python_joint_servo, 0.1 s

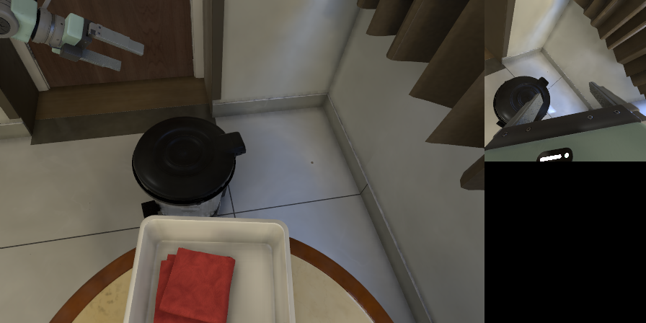R joints -13 -7 -19 34 148 17 -66, 569 23 883, 81 -13 -58, 42 -57 71, 110. Torso joints 363. Base. Camera 481 -679 1452, 30 48 -83, 89 -44 7
arm.servo_j([-0.228, -0.126, -0.335, 0.588, 2.591, 0.291, -1.157])
arm.gripper.move(0.110)
torso.move(0.363)
base.move(0.000, 0.000, 0.000)

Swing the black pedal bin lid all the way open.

arm.servo_j([-0.247, -0.124, -0.338, 0.595, 2.580, 0.299, -1.157])
torso.move(0.342)
